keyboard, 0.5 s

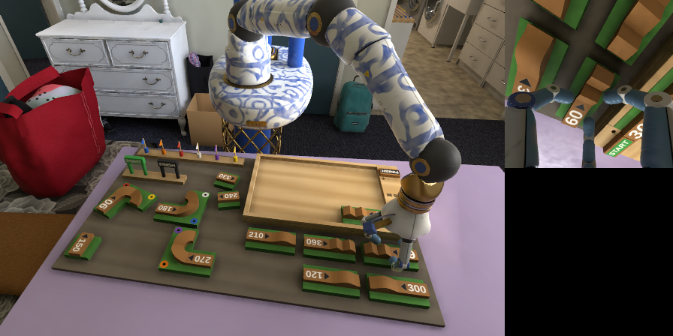R 304 566 393, 0 100 0, 15 0 99, 46, tips 0 -31 133, 26 16 132, -27 16 132. Base. Camera 594, 0 65 76, 100 0 0

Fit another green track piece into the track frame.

> f4 x18 thumb 0 6 -1 index -5 -3 -1 middle 5 -3 -1
